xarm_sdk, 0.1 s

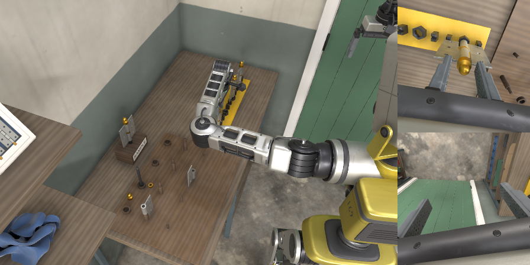R 403 -4 478, 0 0 -100, 0 100 0, 110. L 431 467 149, 0 0 -100, -96 28 0, 38. Base. Camera -503 453 1082, 65 7 -76, 11 -99 0
right.set_servo_cartesian([403.4, -4.3, 477.5, 180.0, 0.0, -180.0])
right.set_gripper_position(850)
left.set_servo_cartesian([431.0, 467.1, 149.4, 179.9, 0.1, -106.4])
left.set_gripper_position(290)
base.move(0.0, 0.0, 0.0)

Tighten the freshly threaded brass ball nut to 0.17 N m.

left.set_servo_cartesian([430.9, 466.9, 149.4, 179.9, 0.1, -106.4])
